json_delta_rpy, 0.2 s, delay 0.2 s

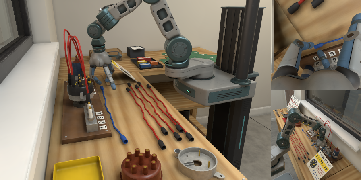R 532 -139 911, -8 -14 -99, 98 20 -10, 21, tips 0 -20 158, 124 0 138, 0 19 158, -124 0 138. Base. Camera 755 963 1283, -32 -88 -36, -94 34 -2

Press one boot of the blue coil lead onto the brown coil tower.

{"arm": {"position": {"x": 2.2, "y": 3.8, "z": -11.4}, "rotation": {"roll": 1.9, "pitch": -0.2, "yaw": -1.2}, "grip": 0.14}}
